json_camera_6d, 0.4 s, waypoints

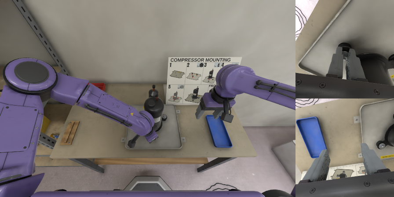R 252 70 523, 0 61 79, -100 1 -1, 66. L 20 196 641, 20 50 84, -53 -67 52, 13. Base. Head 0 52. Camera 667, 0 -62 -79
{"right": {"position": [0.252, 0.070, 0.523], "rotation": [0.010, 0.789, -0.614, -1.000, 0.007, -0.007], "gripper": 0.066}, "left": {"position": [0.020, 0.196, 0.641], "rotation": [-0.821, 0.557, -0.129, -0.534, -0.666, 0.521], "gripper": 0.013}, "base": [0.000, 0.000, 0.000], "head": [-0.001, 0.908]}

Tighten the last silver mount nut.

{"right": {"position": [0.251, 0.070, 0.524], "rotation": [0.010, 0.787, -0.616, -1.000, 0.003, -0.012], "gripper": 0.066}, "left": {"position": [0.020, 0.195, 0.642], "rotation": [-0.812, 0.569, -0.132, -0.546, -0.658, 0.518], "gripper": 0.026}, "base": [0.000, 0.000, -0.001], "head": [0.002, 0.905]}
